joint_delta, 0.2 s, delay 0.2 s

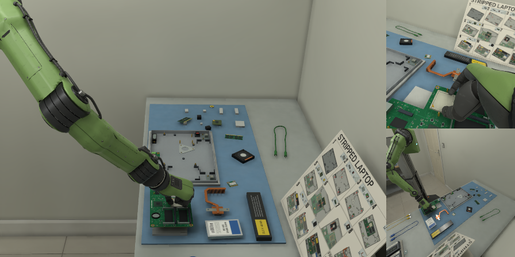R joints -38 55 69 -5 112, 248 -601 56, 30 20 -93, 50 -87 -2, 16, tips 15 25 124, 15 69 125, 6 44 63, -10 42 56. Torso joints 878. Base. Camera -797 -1146 978, 78 38 -49, 45 -89 4

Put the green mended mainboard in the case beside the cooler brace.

R500500500502501485t502515496i503485496m500500500r499501499 B516500508
